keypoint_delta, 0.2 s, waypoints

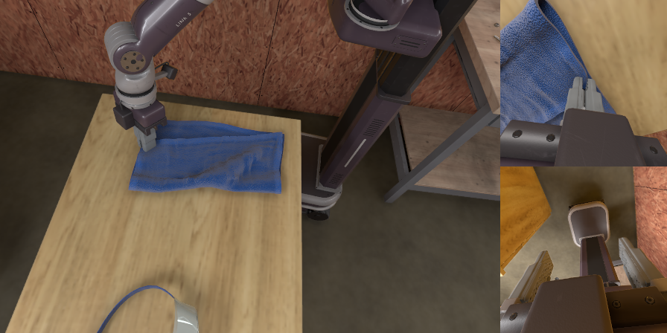R 77 389 904, 0 100 0, 18 0 98, 94. L -150 599 395, 0 99 -13, -73 9 68, 5. Camera 1635, 10 86 50, 99 -12 0

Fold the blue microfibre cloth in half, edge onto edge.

R500500500500500500500500500 L502500498504500497498501503
